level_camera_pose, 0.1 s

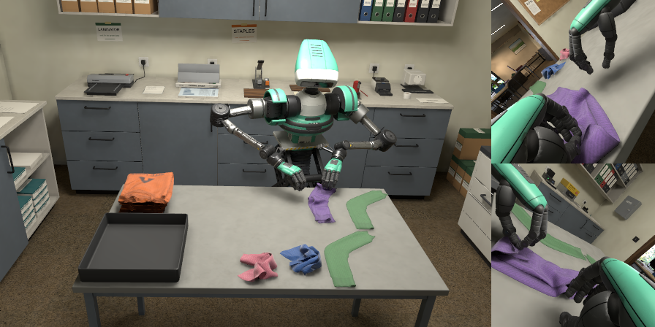R 281 957 1725, 32 93 -21, 78 -38 -50, 20, tips 15 29 124, 21 65 125, 4 65 125, -12 65 121, -28 68 110. L 423 978 1789, -15 95 -27, 43 30 85, 0, tips 17 -47 119, 21 -58 123, 4 -61 123, -13 -61 122, -28 -63 109. Base. Camera 1012, 1 44 90, 100 -3 0
R570739681532593479578462450020t500500500i500500500m500500500r500500500l500500500 L606745697485595473543530585000t500500500i500500500m500500500r500500500l500500500 B500500500

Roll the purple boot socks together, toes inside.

R570739681532593479578462450021r500501500 L606745697491598484545519587005t499508503i500500501m500500501r500502500l500502500
